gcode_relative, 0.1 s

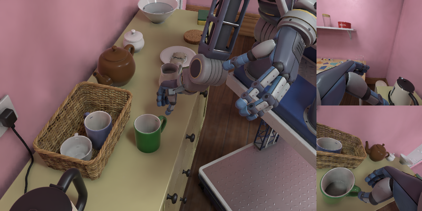R 604 -133 119, 28 4 -96, -2 -100 -5, 28, tips 12 19 105, 18 59 105, 4 60 105, -10 60 102. L 648 165 451, 74 -31 -59, -41 -91 -5, 81, tips 13 10 103, 18 -89 104, 3 -89 105, -11 -90 102. Camera 922 431 762, -33 -63 -70, -88 47 0

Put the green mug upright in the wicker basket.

T1 G91 G1 X-0.6 Y1.2 Z-0.9 A0.0 B0.0 C0.0 S28.2
